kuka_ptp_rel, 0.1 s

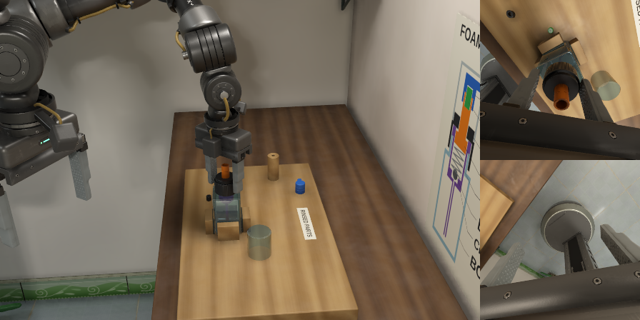R joints 149 25 -122 136 -50 34 -137, 360 -180 343, 0 0 -100, -42 -91 0, 110. L joints 111 29 -127 105 -60 11 -139, 520 248 143, 0 0 -100, 85 -53 0, 57. Torso joints 704. Base. Camera 682 -754 738, -11 87 -47, 99 11 -3

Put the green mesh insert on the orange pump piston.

R: PTP_REL {A1 0.05, A2 0.01, A3 0.03, A4 0.05, A5 0.01, A6 0.02, A7 0.06}
L: PTP_REL {A1 1.32, A2 0.24, A3 0.52, A4 0.44, A5 -0.88, A6 1.17, A7 0.40}
